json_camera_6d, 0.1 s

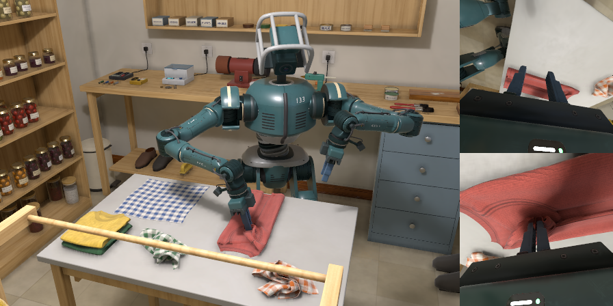R 64 247 1467, 28 91 31, 32 -39 86, 4. L 333 77 1514, -23 87 43, -15 40 -90, 39. Base. Camera 1661, -2 -91 -41
{"right": {"position": [0.064, 0.247, 1.467], "rotation": [-0.905, 0.143, 0.401, 0.322, -0.388, 0.864], "gripper": 0.004}, "left": {"position": [0.333, 0.077, 1.514], "rotation": [0.961, 0.275, -0.037, -0.151, 0.404, -0.902], "gripper": 0.039}, "base": [0.000, 0.000, 0.000]}

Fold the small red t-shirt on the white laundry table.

{"right": {"position": [0.070, 0.249, 1.465], "rotation": [-0.905, 0.143, 0.400, 0.321, -0.386, 0.865], "gripper": 0.015}, "left": {"position": [0.333, 0.077, 1.514], "rotation": [0.961, 0.275, -0.037, -0.151, 0.404, -0.902], "gripper": 0.039}, "base": [0.000, 0.000, 0.000]}
